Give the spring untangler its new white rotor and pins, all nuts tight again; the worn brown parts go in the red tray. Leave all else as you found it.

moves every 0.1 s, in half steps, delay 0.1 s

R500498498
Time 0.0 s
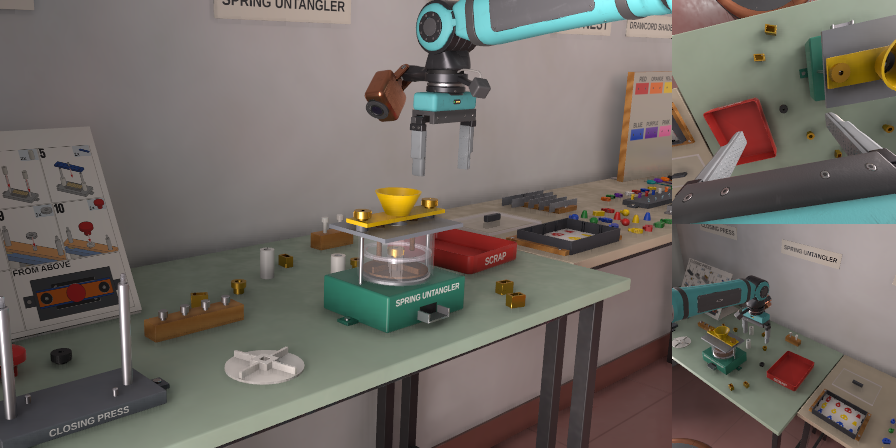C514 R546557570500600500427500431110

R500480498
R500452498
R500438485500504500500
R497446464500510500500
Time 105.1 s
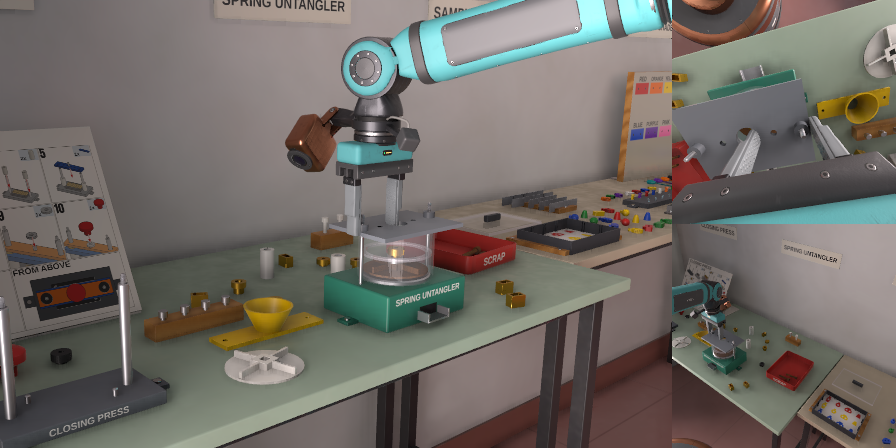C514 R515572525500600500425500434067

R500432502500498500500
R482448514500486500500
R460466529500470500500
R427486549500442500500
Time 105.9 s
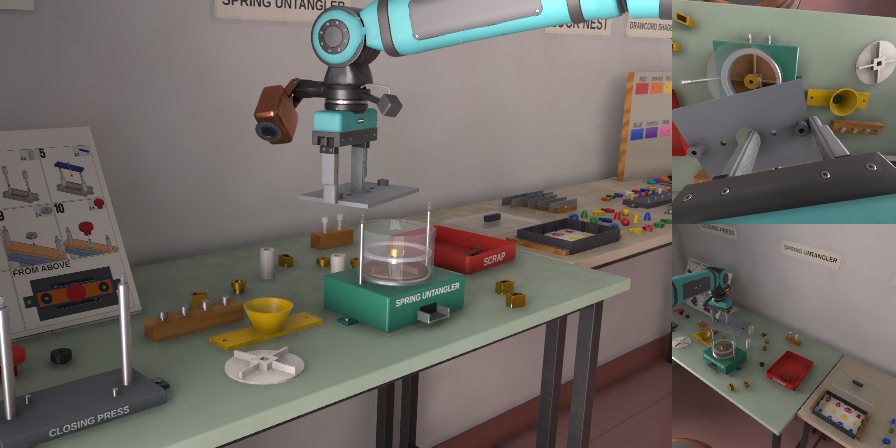C514 R502562534500600500454500411067

R389514577500362500500
R394518574500360500500
R397522571500358500500
R400528569500358502500
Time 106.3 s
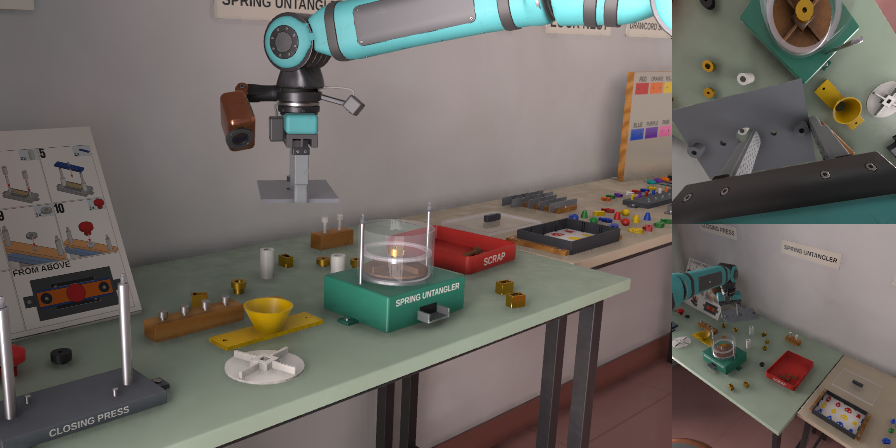C514 R485565545500600500522500402067

R402534568500358502500
R404542566500358500500
R406550567500358500500
R409564563502358500500
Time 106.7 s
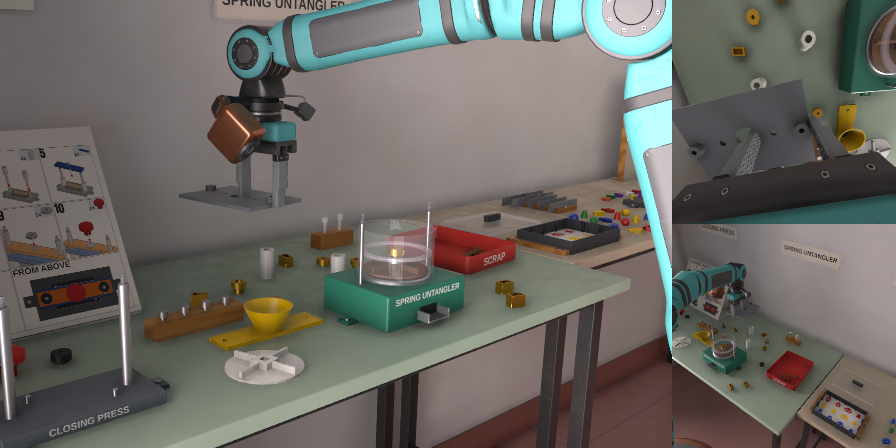C514 R470570556500600500582500443067

R412580562502358500500
R422598554501362502500
R432614547500370502500
R452622535500388500500
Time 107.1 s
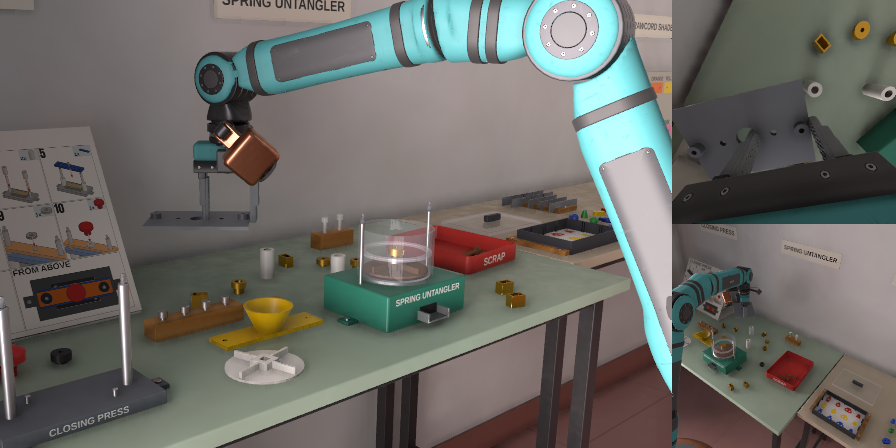C514 R456581565500600500599500513067

R469618523500408500500
R484598512502438500500
R495572505
R500542502
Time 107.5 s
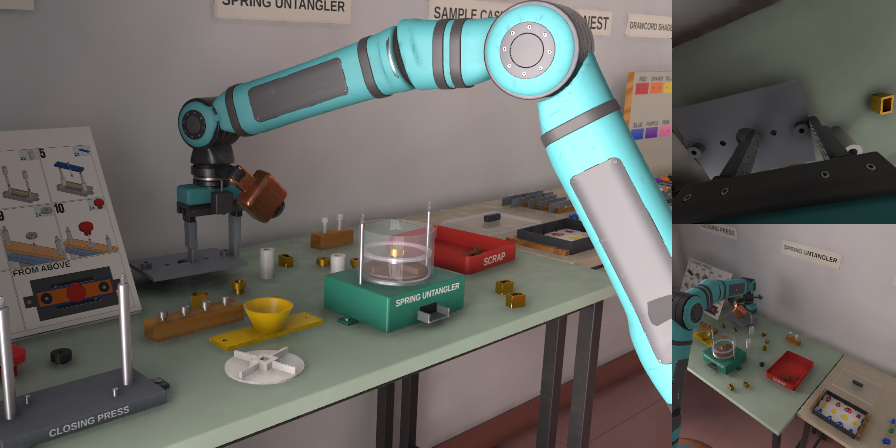C514 R449599570501600500579500561067

hold
R502506500
hold
hold
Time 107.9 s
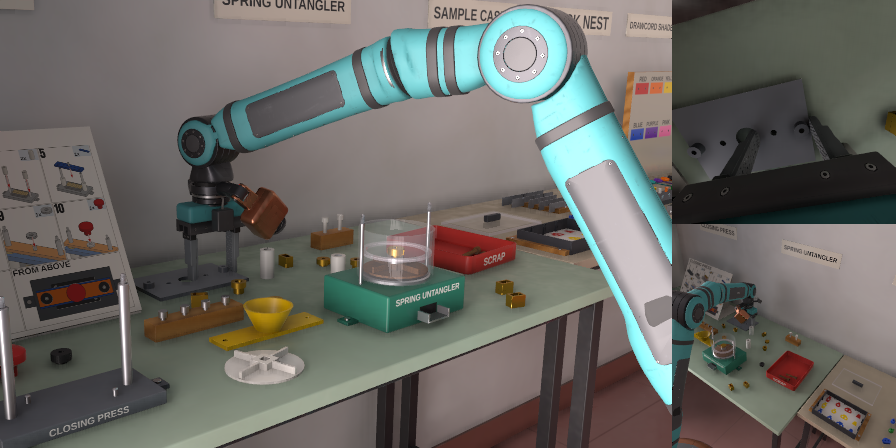C514 R449605570500600500575500566067

hold
R502498500500500500515
hold
hold
hold
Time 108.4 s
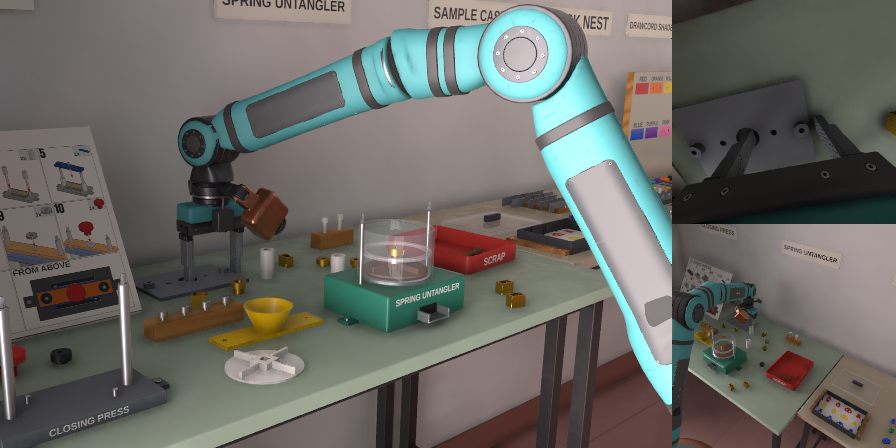C514 R449605570500600500575500566082

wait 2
R502470499
R504440499500506500500
R512402495500540502500
R521378489500580502500
